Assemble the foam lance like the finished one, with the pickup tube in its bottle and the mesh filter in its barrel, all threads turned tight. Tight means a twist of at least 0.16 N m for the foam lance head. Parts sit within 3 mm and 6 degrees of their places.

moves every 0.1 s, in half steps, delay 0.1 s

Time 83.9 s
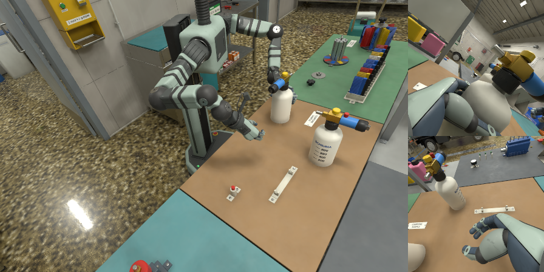C543 R528650405543562566545548425025t513520604i520558605m505558605r491534555e440613425 L570659469451500413413501549081t512514602i517412604m503414606r489414602e581623574

R475516459465486509500
R475516459465486509500
R474516457467484509500
R471516458468482510500
R468514457468482510500
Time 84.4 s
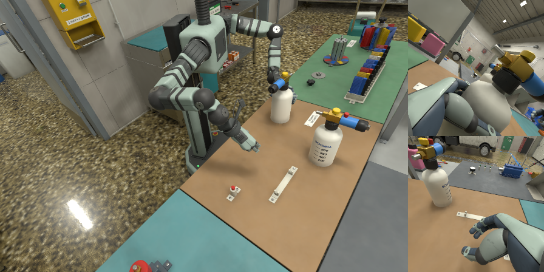C543 R521656392530582548553528420026t513520604i520558605m505558605r492534556e439612425 L570659469451500413413501549081t512514602i517412604m503414606r489414602e581623575

R468514457468482510500
R466514457468482510500
R462512456468482510500
R459510455468482512500
R455510454470482512500
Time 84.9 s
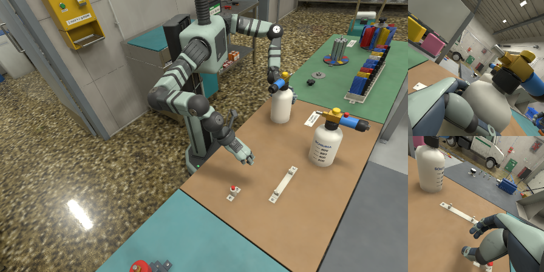C543 R511661379515596525565510424026t513520604i520558605m505558605r492534556e437614427 L570659469451500413413501549081t512514602i517412604m503414606r489414602e581623575

R453508452472480511500 Lt501474505r500506501
R449506455474482511500
R453502461478484512500
R463500470484488508500
R477498483489492505500
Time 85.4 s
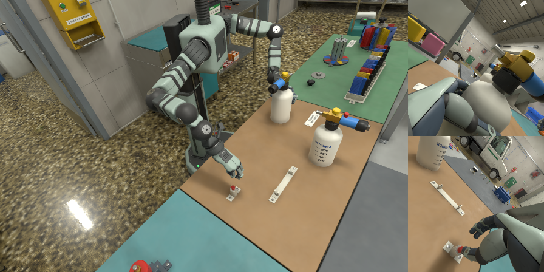C543 R499663366502600504576501434026t513520604i520558605m505558605r492534556e435615428 L570659469451500413413501549081t512514602i517412604m503414606r489414602e581623575

R488498495
hold
R499498502498500501500
hold
hold
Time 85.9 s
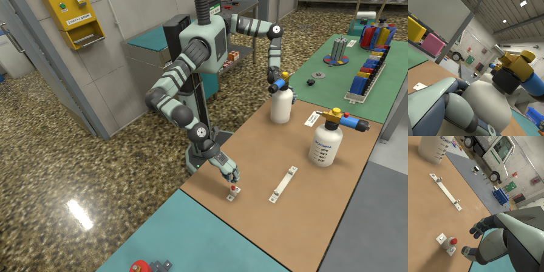C543 R497663364500600500577500436026t513520604i520558605m505558605r492534556e434616428 L570659469451500413413501549081t512514602i517412604m503414606r489414602e581623575

hold
hold
hold
R501496504
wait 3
R507522502
R515548500
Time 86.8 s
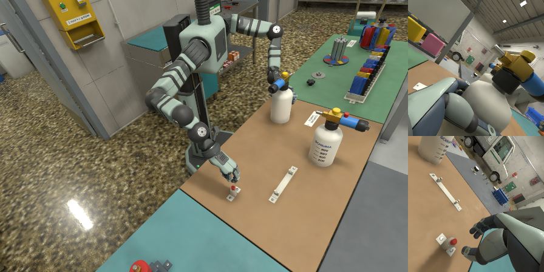C543 R497663364501600500577500436026t513520604i520558605m505558605r492534556e435616428 L570659469451500413413501549081t512514602i517412604m503414606r489414602e581623575

R513564501
R505566503500500500500t500501500i500499500m500499500
R499550502t500505500i500496500m500496500
R499528502
R499512502t500504500i500496500m500496500
